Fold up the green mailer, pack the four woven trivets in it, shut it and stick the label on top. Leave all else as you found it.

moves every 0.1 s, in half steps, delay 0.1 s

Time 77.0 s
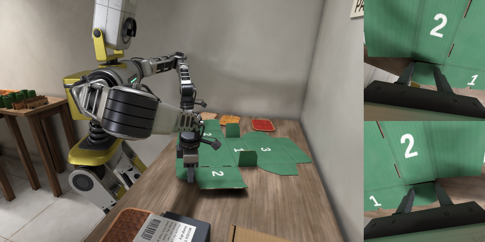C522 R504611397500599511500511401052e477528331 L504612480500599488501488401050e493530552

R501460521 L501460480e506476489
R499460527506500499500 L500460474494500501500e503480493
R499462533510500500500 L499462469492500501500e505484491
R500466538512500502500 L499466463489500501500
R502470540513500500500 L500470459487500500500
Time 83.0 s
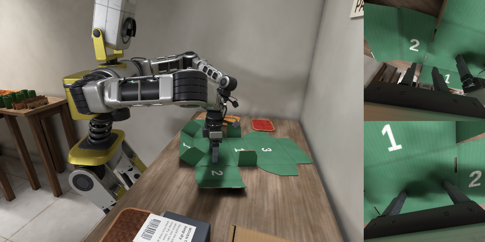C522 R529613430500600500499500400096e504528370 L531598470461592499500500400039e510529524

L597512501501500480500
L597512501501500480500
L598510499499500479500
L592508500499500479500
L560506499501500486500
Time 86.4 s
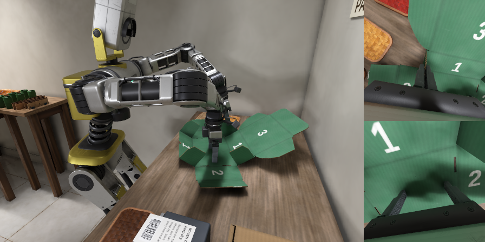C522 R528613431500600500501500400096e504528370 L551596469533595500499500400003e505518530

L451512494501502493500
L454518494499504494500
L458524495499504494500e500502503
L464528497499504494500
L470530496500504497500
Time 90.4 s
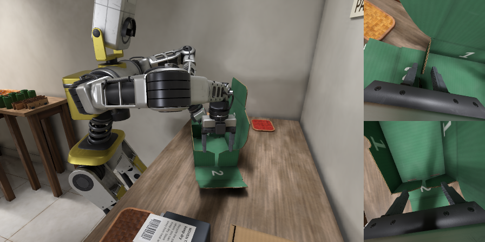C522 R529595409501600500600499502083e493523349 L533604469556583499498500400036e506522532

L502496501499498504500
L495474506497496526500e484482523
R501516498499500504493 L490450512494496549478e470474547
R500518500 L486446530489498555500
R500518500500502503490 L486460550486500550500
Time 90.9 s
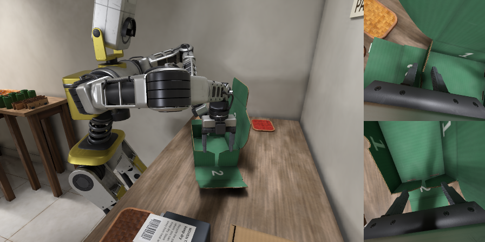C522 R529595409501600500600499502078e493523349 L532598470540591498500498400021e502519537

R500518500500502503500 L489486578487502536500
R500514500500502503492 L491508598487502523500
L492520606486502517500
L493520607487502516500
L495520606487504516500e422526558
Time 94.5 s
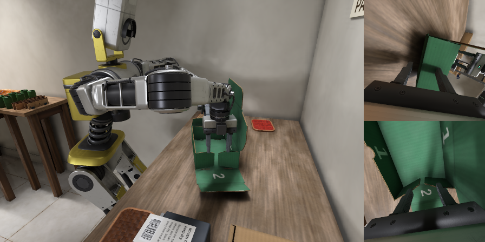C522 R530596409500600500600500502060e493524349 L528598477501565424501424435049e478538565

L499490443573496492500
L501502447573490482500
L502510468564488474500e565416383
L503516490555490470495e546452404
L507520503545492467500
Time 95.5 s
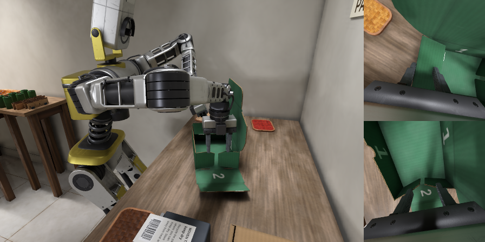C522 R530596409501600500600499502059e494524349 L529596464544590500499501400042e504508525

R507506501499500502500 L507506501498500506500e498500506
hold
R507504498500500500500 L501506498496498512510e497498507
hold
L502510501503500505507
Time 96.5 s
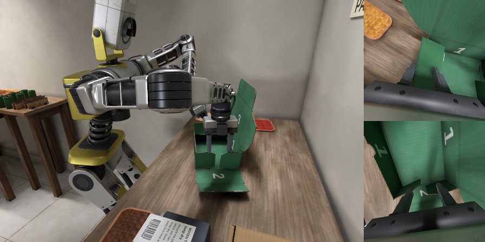C522 R531596409500600500600500502060e494523349 L530595463548588500498501400043e505509524

R508492496500506464500 L499512504466498498500
R508496491500504477506 L500510503475500508500
R508500483500502490500 L500508503487500510500
R505506481500500500500 L500506503496500505500
R505508484499500507500
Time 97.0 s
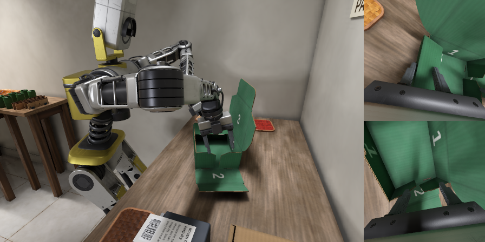C522 R532593407523597500597477499074e489521344 L530596463550584480499477403042e501515537

R504510488499500514500
R502514494500500523500
R503514497502500527500
R500512500501502521500e513502516
R500506500500502513495
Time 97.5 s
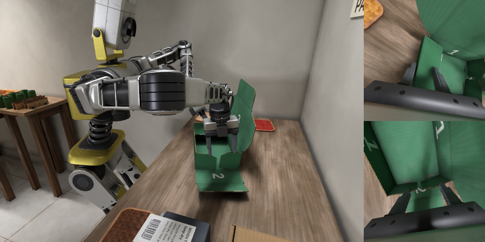C522 R533595404505600501600495499074e491523346 L530596463550584479499477403042e501515537

R497508500
R496510499500500503495
R494510501
R494508501500500503496
R493508499
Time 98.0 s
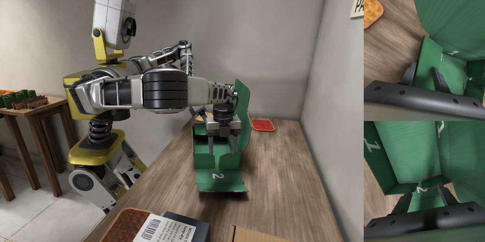C522 R532595404502600501600498499061e492523346 L530597463549584479499477403042e501515537

R493508499 L500502500
L501504496499500504500
L500506490498500509500e503494493
L500508487502502510500e508490481
L500506487507502508500e510490475
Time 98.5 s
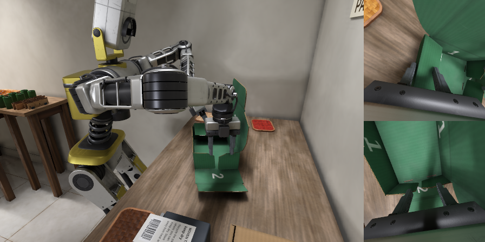C522 R532595404502600501600498500061e491523346 L530597462547586479500476403042e501515537

L500504490505502507500e507492482
L501502496
L501502498500500500500
hold
hold
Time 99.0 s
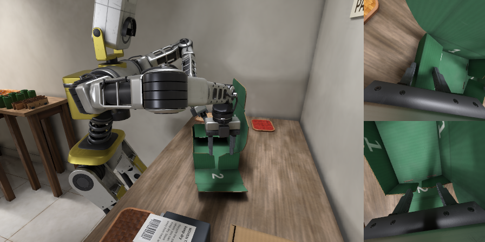C522 R532595404502600501600498500061e491523346 L530598460543588482500480402042e503513533

R496504499500502513503
R494500501500504523514
R492502501499504517500
R487508500499502507507
R484508500
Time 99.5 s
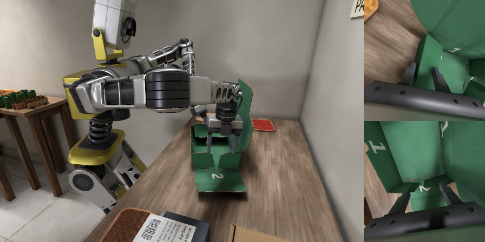C522 R531594405493600501600507498075e493523348 L530598460543588481500479402042e503513533

R488510498500500500500
R493512499499500492500
R496514499499500489500
R496516499499502492500
R496518499499502494495
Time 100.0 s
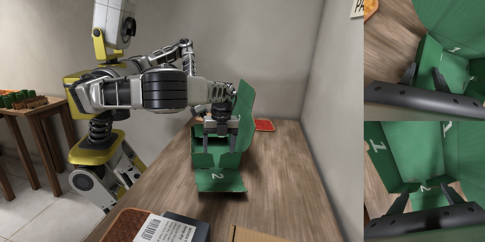C522 R529594405499600501600501498082e491523346 L530598460543588481500479402042e503513533

hold
R496518499500500500490
R498516499
hold
hold
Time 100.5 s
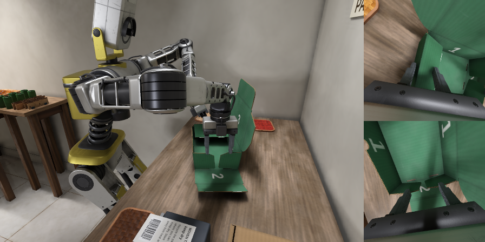C522 R530595405501600501600499498071e491523345 L530598460543588481500479402042e503513533

R498514499500500500492
R498514499500500500483
hold
hold
hold
hold
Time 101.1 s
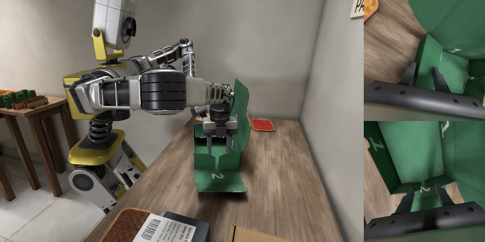C522 R530595404502600501600498498054e491523345 L530598460543588481500479402042e503513533

R498508499
R498508499500502500497
hold
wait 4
L503500497510504503500
L505500497519506505500
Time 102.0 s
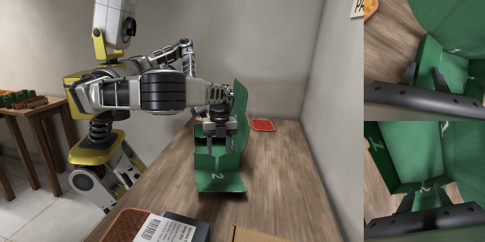C522 R530595404502600501600498498051e491523345 L530598460543589482499480402042e503513533

L508506499525504504500
L512514502526502500496
L511522506525500492500
L511524509524500483494
L513522513525500479500
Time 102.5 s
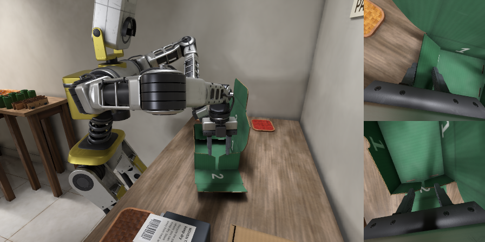C522 R530595404502600501600498498051e491523345 L532601461544590501497503400034e506510521

L516518513523502478490
L517516517519504477491e513530477
L516520518515504478500e514544496
R500508500499500502500 L512522517510500485500e512542502
L507518511505498494490e507530503
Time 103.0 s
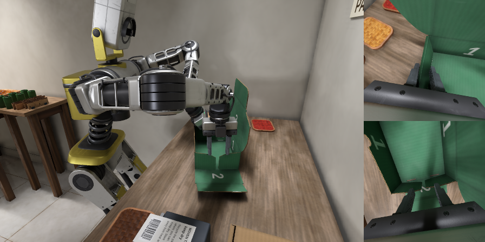C522 R529595404502600501600498498050e491523345 L535604464561578513496519402026e510516513

L504514508e505518504
hold
hold
hold
L503510503504498501493
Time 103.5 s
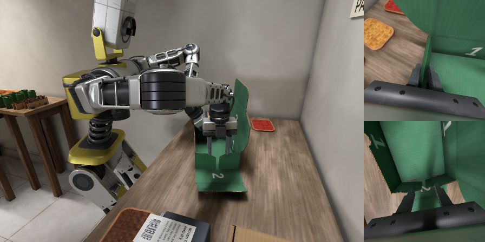C522 R529595404502600500600498498050e491523345 L535605465562577513496519402020e510519515

hold
L502508501504498501505
hold
hold
L503508500503498500500
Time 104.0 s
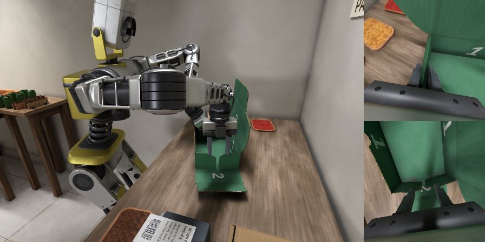C522 R529595404502600500600498498050e491523345 L535605465562577513496519402019e510519515

hold
hold
L503512500503498500508
L503518500
L503522500
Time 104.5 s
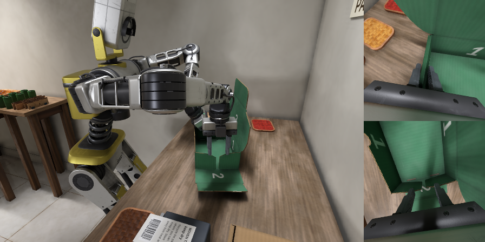C522 R529595404502600500600498498050e491523345 L535606465562577513496520402020e511520515

L501524498502498501508
hold
L501516498503498500500
hold
hold
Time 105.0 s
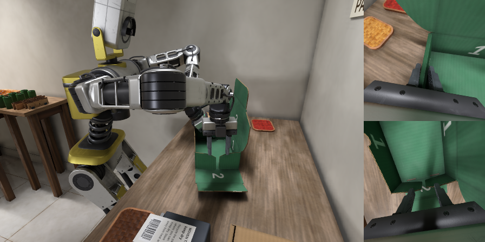C522 R529595404502600500600498498050e491523345 L535607465562577513496520402020e511520514

L501518498
L501524498e505528497
L501528498e506538499
L501530498e506538502
hold
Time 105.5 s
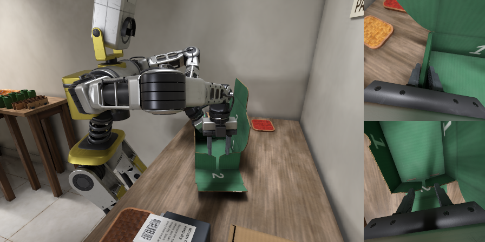C522 R529595404502600500600498498050e491523345 L535607466561578514497520402021e511523516

hold
L503526497501500496508
hold
hold
hold
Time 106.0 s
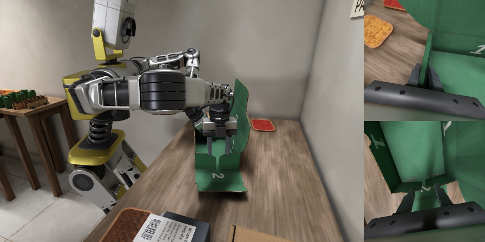C522 R529595404502600500600498498050e491523345 L535608465561578514497520402022e511524516

hold
L501528498
L501530498
L501532498501500496508
L503534497501500496510
L503534497
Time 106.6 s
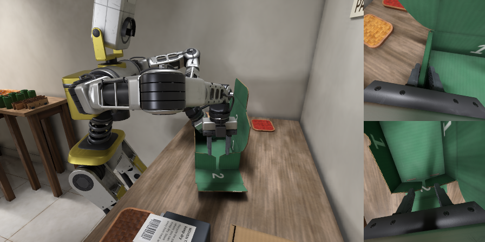C522 R529595404502600500600498498050e491523345 L535608465560579514497520402032e511525516

hold
hold
hold
L504528501501498493497
hold
hold
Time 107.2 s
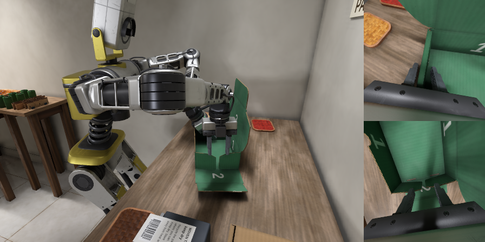C522 R529595404502600500600498498050e491523345 L535609465559579513495519402031e511525517

L504528501503496493497
hold
L504528501502498491497
hold
hold
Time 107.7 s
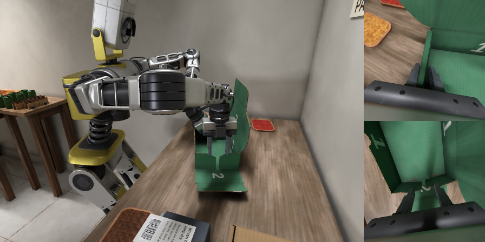C522 R529595404502600500600498498050e491523345 L535609465559579513496520402025e511525517

R501478483503518503464 L509506502501500493505
R500456464506538505500e471478472 L512488502
R499470440509562508500e457488455 L512488502494498495500
R496502422511582512500e450508447 L501498498486498502500
R496522412513590513500e444520445 L497506497484498507500
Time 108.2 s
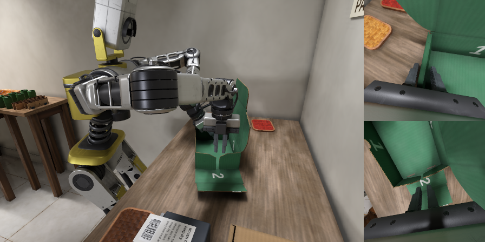C522 R529590397499600504596502472014e485521340 L536607465559579512496518402030e511524518

R496526412512592510500e440522447 L495506496484498510480
R496526412511592512500e442524454 L497504497489500507500
R498524413511592512500e440518460 L498502499
R499526412514592511500e439518464
R499530418515586510500
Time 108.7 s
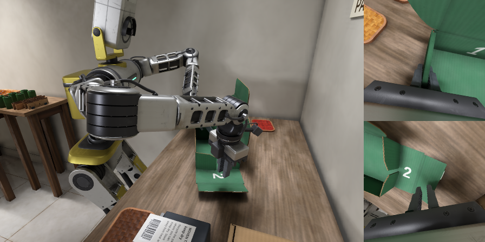C522 R528596373498598518541517411014e470526326 L535608465555584503495507400012e509525524

R500556452519558508500 L500508503502498501497
R502578488522528505500 L500514503
R502558504516508503500
L502514504
hold
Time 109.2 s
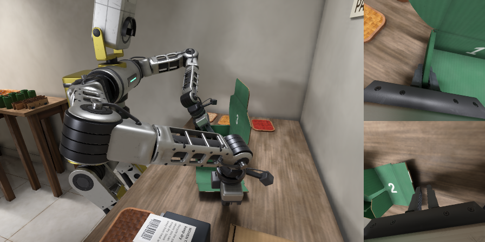C522 R528609363502594534496534406014e463534322 L535609464555584502495505400011e509525525

hold
L502510504506498499496
R500502500 L502510504506498499509
hold
hold
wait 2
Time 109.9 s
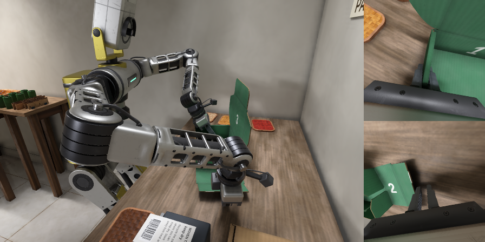C522 R528610363502594535497535406014e463534322 L535609464555584502495505400011e509525525

L500510503503498500508
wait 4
R502502501
hold
hold
hold
R501506511502500501500
R501508521504500501500
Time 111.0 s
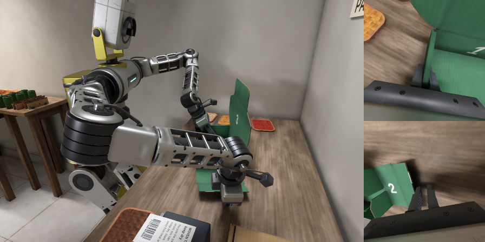C522 R528610364502594535497535406014e463534322 L535609464554584502495505400011e509526525

R502492522
R500474526
R501468531506500499500
R501468531513500500500 L502508501
R502474530523500500500
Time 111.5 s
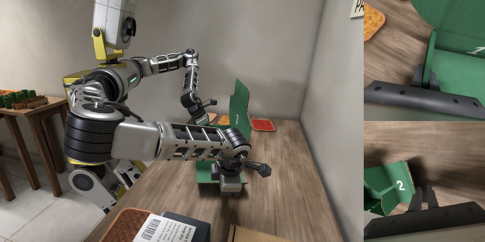C522 R529605370503592539497539408014e464533323 L535609465554584502496505400011e509526525

R502480532528500500500
R502486532530500498500
R502492532527500498500e501508498
R502502535518500499500e510504503
R503510541
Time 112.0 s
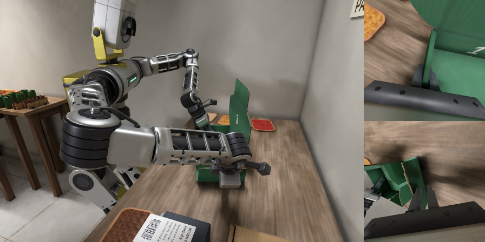C522 R529600378503580559497559420014e462535322 L535609465554584502496505400011e509525525

R502506540499500502500
R502496532
R502480522
R502470514503498500508
R501476508508500499500
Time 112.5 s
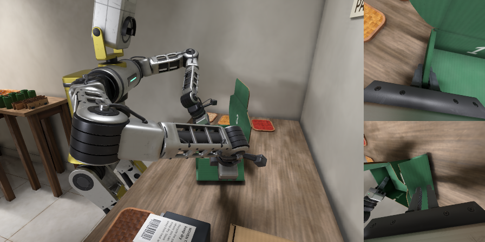C522 R529598386503580560497560420014e465534323 L535609465554584502496505400011e509525525

R499490507517500498534
R501504511526500500500
R502514517530500498516
R503516528527500498500
R502512535521500499500
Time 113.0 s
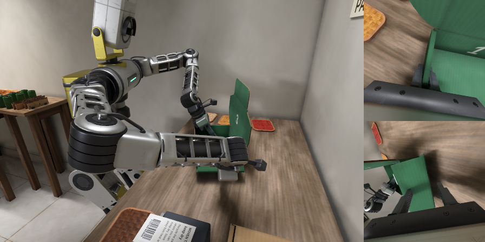C522 R529598389504567574498575433063e464538323 L535609465554584502496505400011e509525525

R503500541506500499500e515502507
R502490545489500501486e521480509
R503482551462500503500e541450520 Le502504494
R502484552439500502497
R503490557427504495500
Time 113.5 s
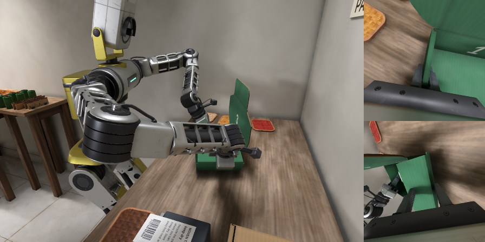C522 R530596401503575566497566425049e469535325 L535609465554584502496505400011e509525525

R503498554430508488500
R504502534456508488500
hold
hold
hold
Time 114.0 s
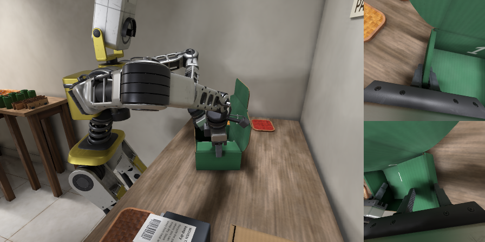C522 R530595410511594531497532405048e483519339 L535609465554584502496505400011e509525525

hold
R503508500479504488500
R504514501459506475496e532466546
R507520501455506467500e537472553
R512524494462504467495e535486549
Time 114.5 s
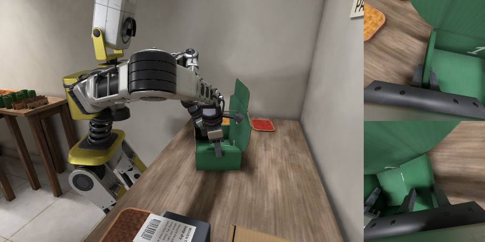C522 R530597410523596513497514401044e486515343 L535609465554584502496505400011e509525525

R512524492469502468500e531512535
R513524490474500469490e527526527
R514522486475498470493e524522527
R516520487476498473494e524528527
R517518483479498475500e518540512
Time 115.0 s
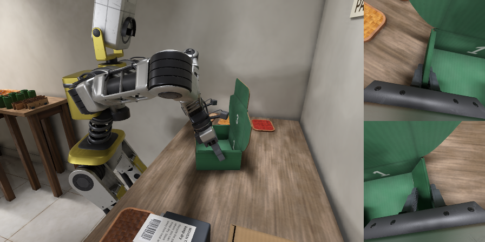C522 R534602407550586489497489401033e494516352 L535609465554584502496505400011e509525525

R513516480485496477500e508546496
R510518485490498487497
R506518487494502495490
hold
R503514493
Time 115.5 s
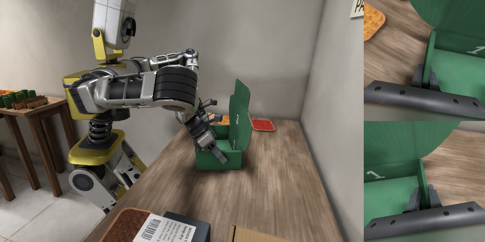C522 R535604405562577483497481402022e496524354 L535609465554584502496505400011e509525525

hold
R503512493496502502494
hold
hold
R502512494496504502508
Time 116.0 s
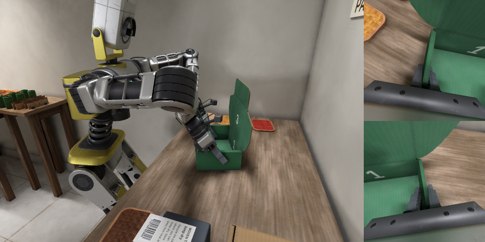C522 R535604405562577484498481402019e496524353 L535609465554584502496505400011e509525525

R504516495
R504522495
R502524494
R501526496496502502508
hold
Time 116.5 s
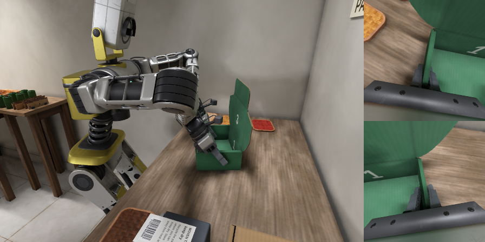C522 R536606405562576483497481402022e497525353 L535609465554584502496505400011e509525525

hold
hold
R500516497
R500518497
R501522498e505524504
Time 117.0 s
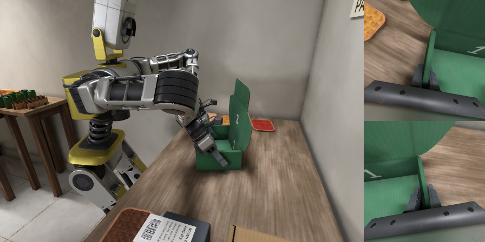C522 R536606405562576483497481402021e497526353 L535609465554584502496505400011e509525525

R501526498e503534497
R501528498e503536500
R501528498e505526504
hold
hold
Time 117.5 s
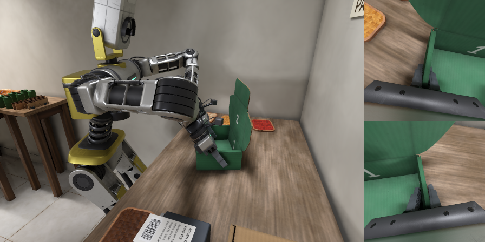C522 R536607405561577482497480402021e496529352 L535609465554584502496505400011e509525525

R503528500
R503532500
R503534500
R501536498500500497510
hold
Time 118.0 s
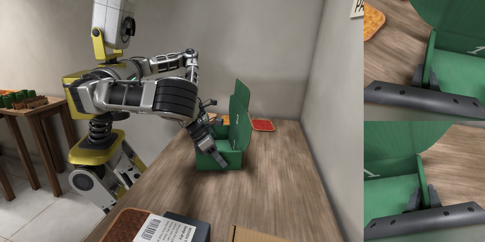C522 R536607405561578482497480402022e496529352 L535609465554584502496505400011e509525525

hold
hold
R504532495497502495500
R504532495497502495497
hold
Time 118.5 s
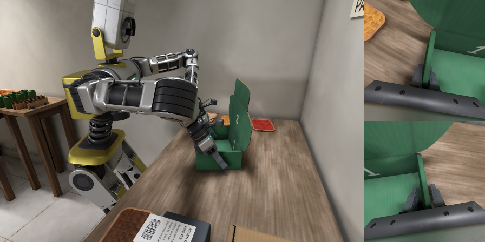C522 R535608405559579483498481402032e496529352 L535609465554584502496505400011e509525525

R505530497498502493497
hold
R504530495496502492497
hold
R504532495497504495500
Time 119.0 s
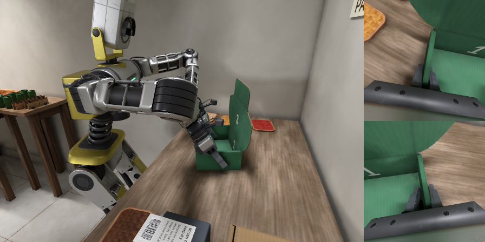C522 R535608405560578483498481402024e496529352 L535609465554584502496505400011e509525525

hold
hold
R505532497498502493500
hold
R505534497
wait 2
R505520497
R505506497
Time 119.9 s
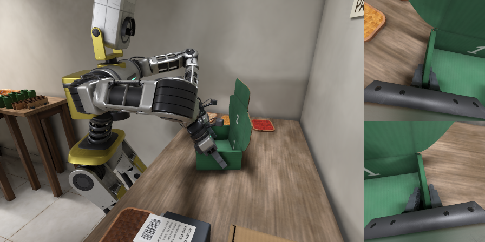C522 R535608405559579483498481402024e496529352 L535609465554584502496505400011e509525525

R507492495496500492500
R508482496498498493497
R505484497499498494497e497486497
R503492497498500496497
R501500498
